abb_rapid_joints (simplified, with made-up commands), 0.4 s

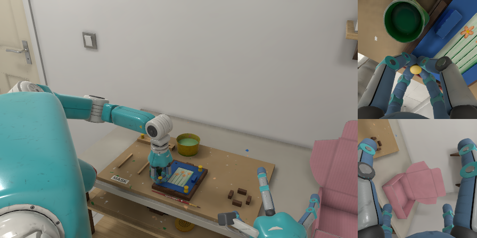R joints 14 47 19 125 94 -65 46, 437 -284 361, 59 78 -22, 78 -48 40, 126, tips 0 -73 123, 72 0 123, 0 72 123, -72 0 123. L joints 44 47 -51 109 -117 95 91, 410 226 55, 1 0 -100, 86 51 1, 7, tips 0 8 123, 10 0 123, 0 -12 123, -9 0 123. Torso joints 478. Base. Camera 104 -590 771, 37 80 -48, 91 -41 1
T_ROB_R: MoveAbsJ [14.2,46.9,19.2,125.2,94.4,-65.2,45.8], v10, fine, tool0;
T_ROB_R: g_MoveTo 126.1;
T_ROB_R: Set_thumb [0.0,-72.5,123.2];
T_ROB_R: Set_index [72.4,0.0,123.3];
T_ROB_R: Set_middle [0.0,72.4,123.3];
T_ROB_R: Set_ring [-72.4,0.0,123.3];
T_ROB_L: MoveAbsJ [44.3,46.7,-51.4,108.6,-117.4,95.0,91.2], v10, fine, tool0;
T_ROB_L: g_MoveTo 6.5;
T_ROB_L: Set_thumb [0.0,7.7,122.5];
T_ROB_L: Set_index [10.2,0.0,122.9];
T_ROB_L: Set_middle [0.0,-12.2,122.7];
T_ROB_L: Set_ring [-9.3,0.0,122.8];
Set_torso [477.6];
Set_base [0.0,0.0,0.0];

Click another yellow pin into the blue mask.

T_ROB_R: MoveAbsJ [14.5,47.0,18.8,124.9,94.2,-65.1,45.8], v10, fine, tool0;
T_ROB_L: MoveAbsJ [43.2,45.9,-52.5,106.9,-119.0,93.3,90.3], v30, fine, tool0;
T_ROB_L: g_MoveTo 0.0;
T_ROB_L: Set_thumb [0.0,-27.3,83.8];
T_ROB_L: Set_index [-34.2,0.0,61.6];
T_ROB_L: Set_middle [0.0,31.8,63.4];
T_ROB_L: Set_ring [35.1,0.0,60.5];
